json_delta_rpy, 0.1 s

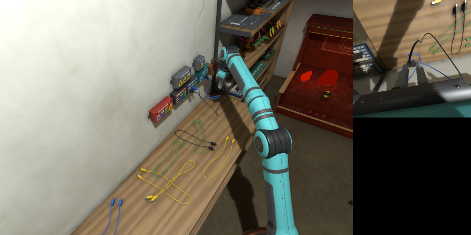R 790 -525 261, 14 2 -99, -12 99 1, 20. Camera 213 449 1037, 52 -51 -68, -73 -68 -6

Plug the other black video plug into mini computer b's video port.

{"arm": {"position": {"x": 7.0, "y": 1.4, "z": -0.6}, "rotation": {"roll": 0.5, "pitch": -3.5, "yaw": 0.1}, "grip": 0.00}}
